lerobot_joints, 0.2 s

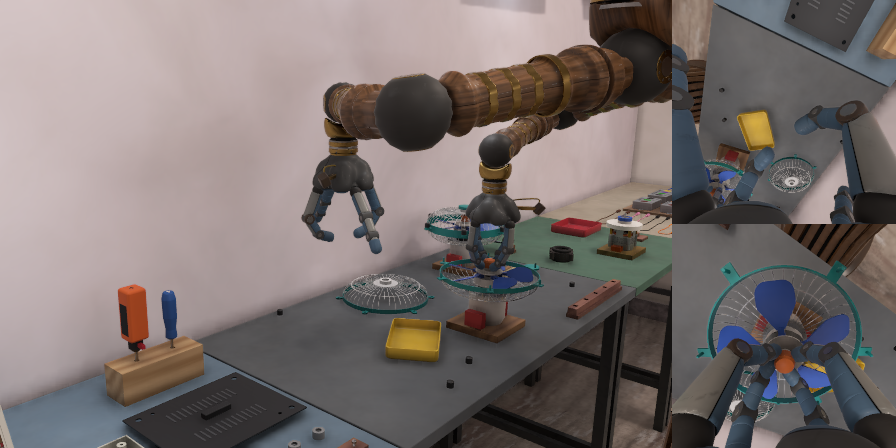R joints 28 76 -109 123 68 -82 24, 461 -1 173, 0 -1 -100, 27 96 -1, 19, tips 0 -18 178, 19 8 177, -11 20 178, -18 -9 177. L joints 75 83 -94 115 82 -89 -73, 578 422 298, 0 -1 -100, 40 92 -1, 46, tips 0 33 163, 146 0 157, 0 -33 163, -144 0 160. Torso joints 475. Base. Camera -298 1415 653, 65 -72 -24, -74 -67 0
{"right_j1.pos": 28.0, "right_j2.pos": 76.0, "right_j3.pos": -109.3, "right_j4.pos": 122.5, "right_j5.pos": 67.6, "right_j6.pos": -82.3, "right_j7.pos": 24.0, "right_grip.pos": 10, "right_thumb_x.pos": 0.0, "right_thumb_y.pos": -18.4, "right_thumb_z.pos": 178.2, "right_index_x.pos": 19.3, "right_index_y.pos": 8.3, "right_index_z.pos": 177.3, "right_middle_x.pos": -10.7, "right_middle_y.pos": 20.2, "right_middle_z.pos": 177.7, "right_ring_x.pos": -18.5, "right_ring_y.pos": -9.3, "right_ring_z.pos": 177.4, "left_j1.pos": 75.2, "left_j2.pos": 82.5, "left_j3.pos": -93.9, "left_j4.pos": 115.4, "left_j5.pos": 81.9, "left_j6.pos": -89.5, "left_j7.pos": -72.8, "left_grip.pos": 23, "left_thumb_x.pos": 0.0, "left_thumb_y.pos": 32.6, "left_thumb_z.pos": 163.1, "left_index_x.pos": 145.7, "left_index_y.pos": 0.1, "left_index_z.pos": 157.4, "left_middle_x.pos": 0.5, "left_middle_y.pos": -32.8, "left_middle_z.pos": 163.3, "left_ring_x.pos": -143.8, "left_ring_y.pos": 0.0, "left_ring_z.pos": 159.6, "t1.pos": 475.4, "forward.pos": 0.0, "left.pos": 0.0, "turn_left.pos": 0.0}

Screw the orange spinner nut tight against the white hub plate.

{"right_j1.pos": 26.6, "right_j2.pos": 79.9, "right_j3.pos": -111.4, "right_j4.pos": 122.7, "right_j5.pos": 69.3, "right_j6.pos": -78.5, "right_j7.pos": 0.2, "right_grip.pos": 1, "right_thumb_x.pos": 0.0, "right_thumb_y.pos": 4.5, "right_thumb_z.pos": 163.2, "right_index_x.pos": -11.2, "right_index_y.pos": -6.7, "right_index_z.pos": 156.3, "right_middle_x.pos": 6.8, "right_middle_y.pos": -12.4, "right_middle_z.pos": 155.7, "right_ring_x.pos": 12.1, "right_ring_y.pos": 6.7, "right_ring_z.pos": 155.9, "left_j1.pos": 75.3, "left_j2.pos": 82.5, "left_j3.pos": -93.9, "left_j4.pos": 115.5, "left_j5.pos": 81.9, "left_j6.pos": -89.5, "left_j7.pos": -72.9, "left_grip.pos": 24, "left_thumb_x.pos": 0.0, "left_thumb_y.pos": 32.8, "left_thumb_z.pos": 163.2, "left_index_x.pos": 145.4, "left_index_y.pos": 0.1, "left_index_z.pos": 157.7, "left_middle_x.pos": 0.4, "left_middle_y.pos": -33.0, "left_middle_z.pos": 163.2, "left_ring_x.pos": -146.6, "left_ring_y.pos": 0.0, "left_ring_z.pos": 156.9, "t1.pos": 475.0, "forward.pos": 0.1, "left.pos": 0.1, "turn_left.pos": 0.0}
